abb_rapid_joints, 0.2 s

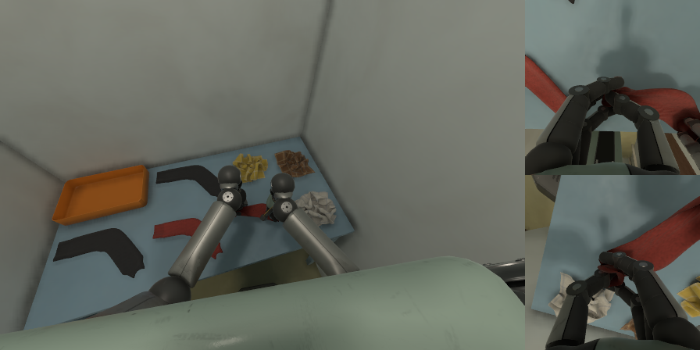R joints 3 7 -31 102 36 -103 -47, 439 -125 885, 1 1 -100, 74 67 2, 0, tips 0 -2 144, 23 -8 141, 0 15 149, -23 -10 141. L joints 14 -3 -34 86 29 -101 99, 490 38 885, -1 1 -100, 8 -100 -1, 0, tips 0 -2 140, 23 6 141, 0 -16 149, -23 7 140. Torso joints 908. Base. Head -9 54. Camera 126 -19 1624, 57 -8 -81, -15 -99 0
T_ROB_R: MoveAbsJ [3.2,6.9,-30.7,101.9,36.2,-102.5,-47.1], vmax, fine, tool0;
T_ROB_R: g_MoveTo 0.0;
T_ROB_R: Set_thumb [0.0,-1.7,143.6];
T_ROB_R: Set_index [23.0,-8.3,141.4];
T_ROB_R: Set_middle [0.0,15.3,149.3];
T_ROB_R: Set_ring [-23.0,-9.9,140.8];
T_ROB_L: MoveAbsJ [13.7,-2.5,-33.7,86.1,29.0,-100.7,99.5], vmax, fine, tool0;
T_ROB_L: g_MoveTo 0.0;
T_ROB_L: Set_thumb [0.0,-1.7,140.1];
T_ROB_L: Set_index [23.0,6.3,140.8];
T_ROB_L: Set_middle [0.0,-15.6,149.2];
T_ROB_L: Set_ring [-23.0,7.1,140.3];
Set_torso [907.8];
Set_base [0.0,0.0,0.0];
Set_head [-8.7,54.3];

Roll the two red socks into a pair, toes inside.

T_ROB_R: MoveAbsJ [3.6,7.0,-31.6,101.7,36.2,-102.7,-46.3], vmax, fine, tool0;
T_ROB_R: Set_thumb [0.0,19.7,128.5];
T_ROB_R: Set_index [23.0,-10.0,140.5];
T_ROB_R: Set_middle [0.0,-8.3,140.0];
T_ROB_R: Set_ring [-23.0,-10.7,140.4];
T_ROB_L: MoveAbsJ [13.3,-2.4,-33.1,86.5,28.9,-100.7,98.9], vmax, fine, tool0;
T_ROB_L: Set_thumb [0.0,-15.3,130.9];
T_ROB_L: Set_index [23.0,6.8,140.5];
T_ROB_L: Set_middle [0.0,7.7,139.7];
Set_base [-0.1,32.1,0.0];
